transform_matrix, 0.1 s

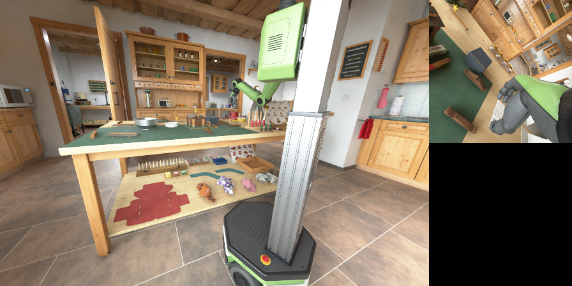R 584 -439 965, -13 -28 -95, 90 -44 1, 50, tips 15 14 124, 24 79 125, 6 79 125, -10 40 66. Base. Camera -226 750 988, 64 -72 -27, -74 -67 2
matrix: 0.419 0.899 -0.126 0.584 0.854 -0.437 -0.280 -0.439 -0.307 0.010 -0.952 0.965; gripper: 0.050; thumb: 0.015 0.014 0.124; index: 0.024 0.079 0.125; middle: 0.006 0.079 0.125; ring: -0.010 0.040 0.066
base: 0.000 0.000 0.000

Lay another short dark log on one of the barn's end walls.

matrix: 0.412 0.903 -0.121 0.587 0.860 -0.430 -0.275 -0.440 -0.300 0.009 -0.954 0.931
base: 0.000 0.000 -0.001
